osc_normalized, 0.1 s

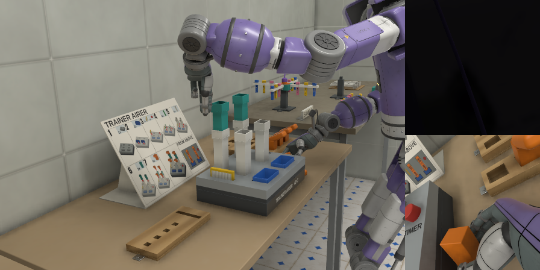R 320 -79 38, 28 85 -45, 74 -49 -46, 44, tips 15 17 124, 24 76 126, 6 76 125, -10 40 66. L 531 366 332, 0 0 -100, -19 98 0, 20, tips 15 -29 124, 23 -64 126, 6 -64 125, -10 -40 66. Base. Camera 299 1413 563, 22 -94 -27, -98 -22 -4

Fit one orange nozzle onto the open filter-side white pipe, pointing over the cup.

[0.005, 0.015, -0.009, 0.000, 0.000, 0.000, 0.09, 0.000, 0.000, 0.000, 0.000, 0.000, 0.000, 0.000, 0.000, 0.000, 0.000, 0.000, 0.000, 0.000, 0.000, 0.000, 0.000, 0.000, 0.000, 0.57, 0.000, 0.000, 0.000, 0.000, 0.000, 0.000, 0.000, 0.000, 0.000, 0.000, 0.000, 0.000, 0.000, 0.000, 0.000]
